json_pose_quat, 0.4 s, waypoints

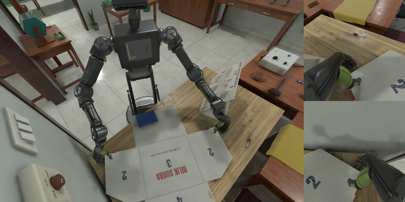R 624 -342 38, 34 35 -87, 14 -94 -32, 43, tips 15 18 125, 21 76 126, 4 76 125, -12 77 122, -28 78 109. L 620 416 38, 34 -33 -88, -12 -94 31, 43, tips 15 -18 125, 21 -76 126, 4 -76 125, -12 -76 122, -27 -78 109. Base. Camera 907 -74 939, -59 10 -80, 22 97 -5
{"right": {"position": [0.624, -0.342, 0.038], "rotation": [0.173, -0.967, -0.041, -0.185], "gripper": 0.043, "thumb": [0.015, 0.018, 0.125], "index": [0.021, 0.076, 0.126], "middle": [0.004, 0.076, 0.125], "ring": [-0.012, 0.077, 0.122], "little": [-0.028, 0.078, 0.109]}, "left": {"position": [0.620, 0.416, 0.038], "rotation": [0.164, 0.969, -0.031, 0.181], "gripper": 0.043, "thumb": [0.015, -0.018, 0.125], "index": [0.021, -0.076, 0.126], "middle": [0.004, -0.076, 0.125], "ring": [-0.012, -0.076, 0.122], "little": [-0.027, -0.078, 0.109]}, "base": [0.000, 0.000, 0.000]}

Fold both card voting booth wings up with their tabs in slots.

{"right": {"position": [0.629, -0.350, 0.027], "rotation": [0.204, -0.975, -0.027, -0.087], "ring": [-0.012, 0.076, 0.122]}, "left": {"position": [0.623, 0.412, 0.027], "rotation": [0.198, 0.976, -0.016, 0.084], "gripper": 0.044, "thumb": [0.015, -0.017, 0.125], "little": [-0.027, -0.079, 0.109]}}
